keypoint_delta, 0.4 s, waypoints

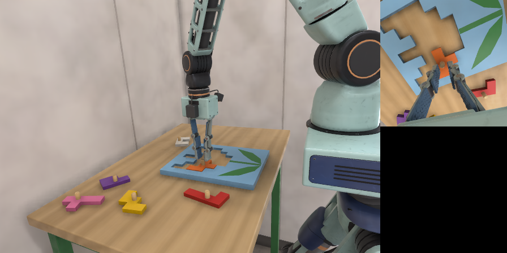R 16 311 731, 0 100 0, 82 0 -58, 22. Base. Camera 1196, -2 29 96, 100 8 0

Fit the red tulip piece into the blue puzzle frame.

R499477431492501503510501496 B500500500
